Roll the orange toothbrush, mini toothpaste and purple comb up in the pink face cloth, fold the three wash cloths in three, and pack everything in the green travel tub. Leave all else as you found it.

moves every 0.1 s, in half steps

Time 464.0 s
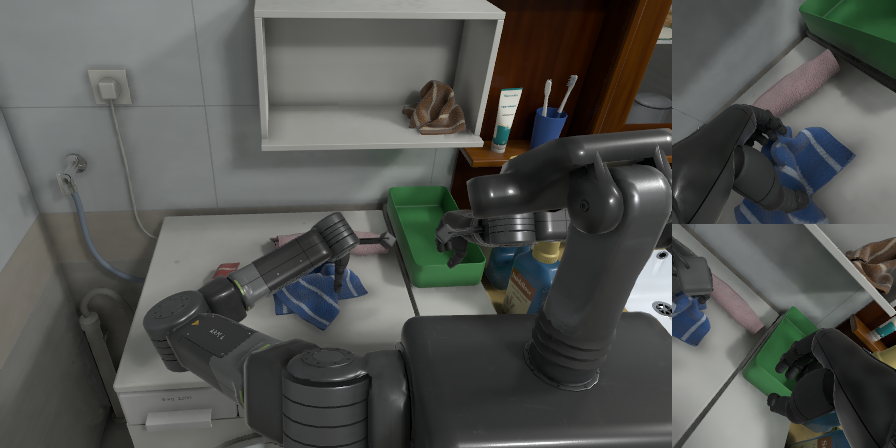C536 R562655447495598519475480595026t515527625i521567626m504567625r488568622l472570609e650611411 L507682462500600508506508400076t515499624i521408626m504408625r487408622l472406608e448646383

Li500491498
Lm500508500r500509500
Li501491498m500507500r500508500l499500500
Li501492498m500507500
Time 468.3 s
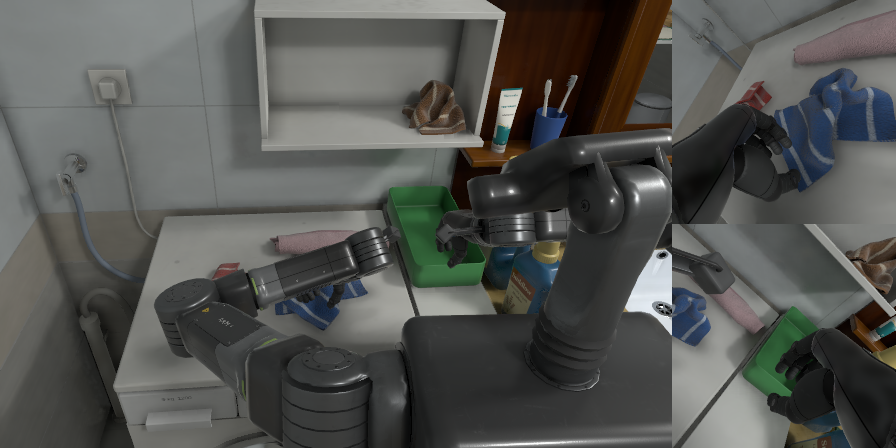C536 R562655447495598519475480595026t515527625i521567626m504567625r488568622l472570609e650611412 L500681439496600503578505437028t515474624i521431625m504431625r487431622l472429609e451642387

L502528492500482500500e507490512
L502516494500490500500e507498506
L501506496500496500500e503498503
L501500496500498500500
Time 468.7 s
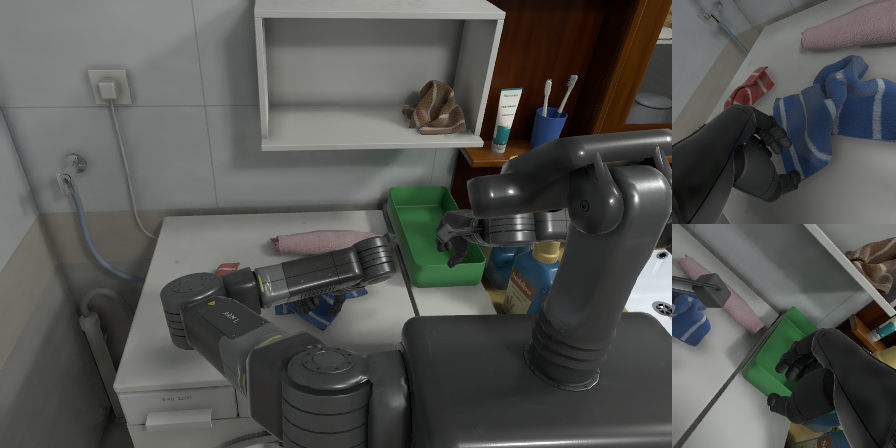C536 R562655447495598519475480595026t515527625i521567626m504567625r488568622l472570609e650611411 L500686438496600503583505445029t515475624i521431625m504431625r487431622l472429609e452641389

L501498498
hold
hold
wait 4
L499506498
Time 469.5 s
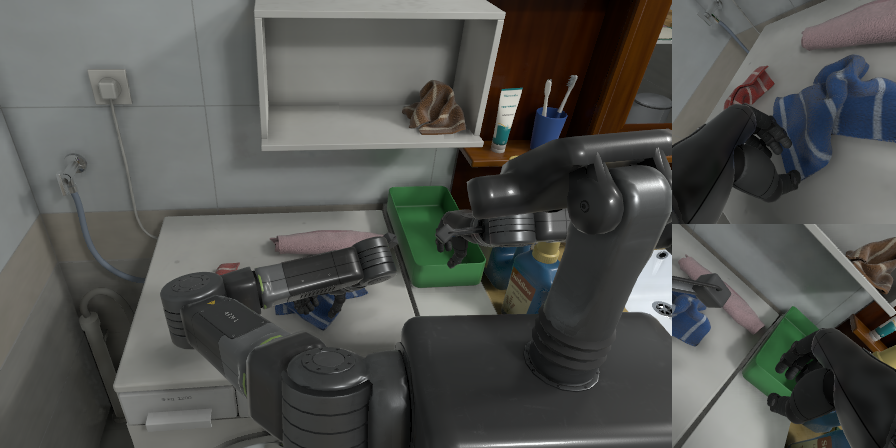C536 R562655447495598519475480595026t515527625i521567626m504567625r488568622l472570609e650611412 L500686438496600503583505445029t515475624i521431625m504431625r487431622l472429609e452641389

L498514499e498494499
L498518499e498490501
L499516498e499492502
L501518496
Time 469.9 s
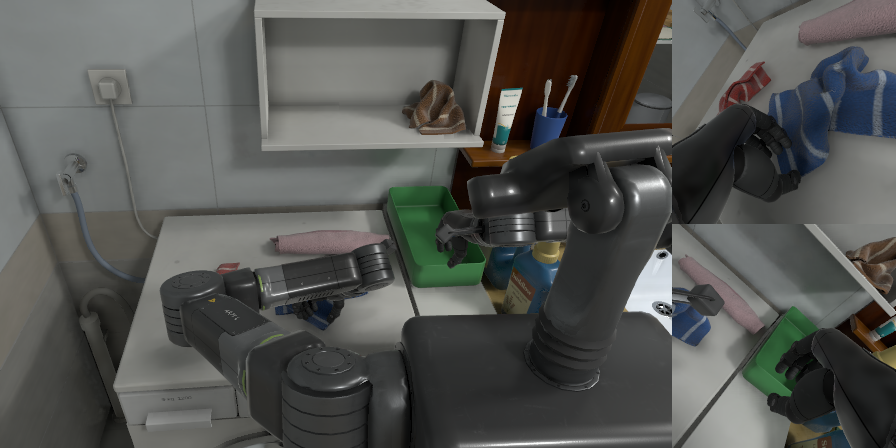C536 R562655447495598519475480595026t515527625i521567626m504567625r488568622l472570609e650611411 L499690438496600503584505445029t515475624i521431625m504431625r487431622l472429609e452640389

L501516498
L501510498
hold
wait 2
Lt500496500i500504500m500504500r500505500l500505500
